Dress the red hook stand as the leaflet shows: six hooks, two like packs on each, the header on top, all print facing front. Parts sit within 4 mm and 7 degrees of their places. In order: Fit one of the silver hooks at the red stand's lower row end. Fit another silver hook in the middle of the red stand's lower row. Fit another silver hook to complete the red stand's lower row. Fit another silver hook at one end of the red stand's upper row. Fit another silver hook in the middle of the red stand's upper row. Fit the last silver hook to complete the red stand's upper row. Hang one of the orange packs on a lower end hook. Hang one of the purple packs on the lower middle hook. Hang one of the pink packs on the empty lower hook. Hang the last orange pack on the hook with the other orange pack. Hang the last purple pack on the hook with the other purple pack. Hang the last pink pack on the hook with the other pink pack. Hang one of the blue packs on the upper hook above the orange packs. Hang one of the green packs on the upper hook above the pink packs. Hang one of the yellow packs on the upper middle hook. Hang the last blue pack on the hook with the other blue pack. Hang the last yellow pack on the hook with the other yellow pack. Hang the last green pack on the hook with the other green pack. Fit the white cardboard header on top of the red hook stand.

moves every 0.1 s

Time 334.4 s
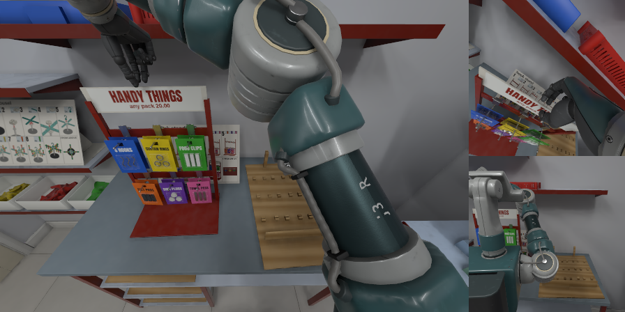C539 R442525357502600507498493600018t515531624i524564625m506564626r490541565l479539560e514509299

R503489456r500499501e518484494
R503491449r500499501e518483492
R502491451e514482488
R501494462e509483487
R500496475e506489489
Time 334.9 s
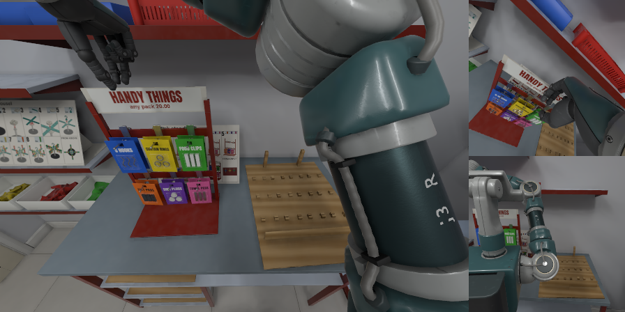C539 R443521336502600508498492600018t515531624i524564625m506564626r490540566l479539560e522500295

R500499488
hold
hold
hold
hold
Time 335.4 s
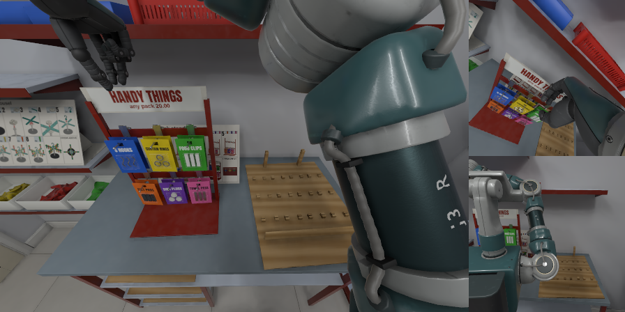C539 R443521334502600507498493600018t515531624i524564625m506564626r490540566l479539560e523498293

R499499497
hold
hold
hold
hold
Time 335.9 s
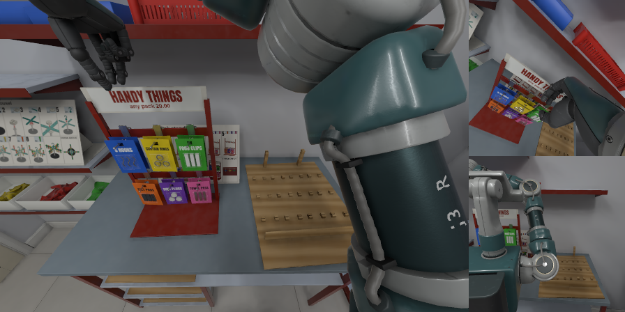C539 R443521334502600507498493600018t515531624i524564625m506564626r490540566l479539560e522498293

hold
hold
hold
hold
hold
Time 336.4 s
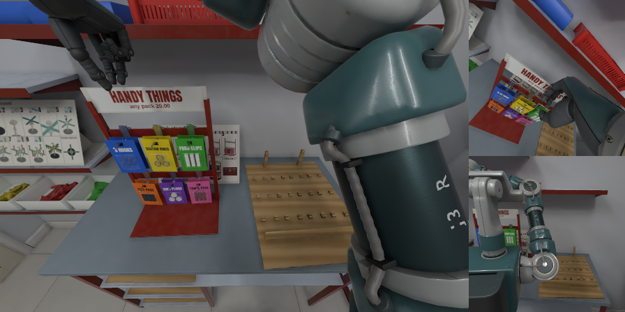C539 R443521334502600507498493600018t515531624i524564625m506564626r490540566l479539560e522498293

done
